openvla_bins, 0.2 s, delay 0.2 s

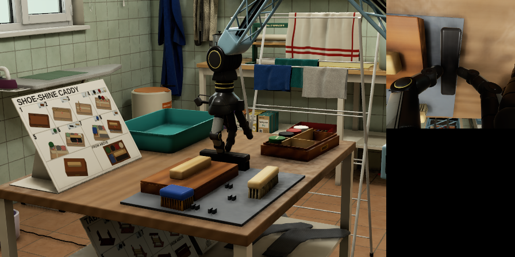R 99 56 1898, 2 97 22, 50 -20 84, 25, tips 0 -27 175, 30 123 159, 0 21 177, -30 123 159. Base. Camera 1408, -2 -98 -22

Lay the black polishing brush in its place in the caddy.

128 128 128 128 128 128 6 128 129 128 128 122 133 128 125 127 128 127 130 128 128 128
